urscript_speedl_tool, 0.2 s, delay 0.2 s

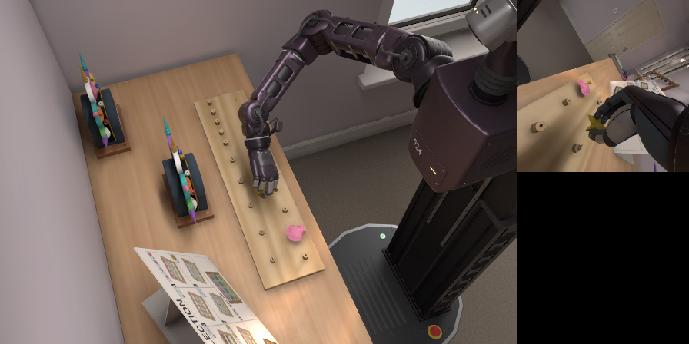R 16 1127 665, -16 94 -31, 45 -21 -87, 15, tips 13 19 105, 20 47 106, 5 46 106, -8 34 50, -18 34 45. Base. Camera 1215, 0 84 54, 100 0 0

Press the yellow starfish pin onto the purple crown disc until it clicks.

speedl(in_tool([0.000, 0.000, 0.000, 0.00, 0.00, 0.00]), a=5)
rq_move(254)
set_thumb([0.000, 0.000, 0.000])
set_index([0.000, 0.000, 0.000])
set_middle([0.000, 0.000, 0.000])
set_ring([0.000, 0.000, 0.000])
set_little([0.000, 0.000, 0.000])
set_base([0.000, -0.129, 0.00])
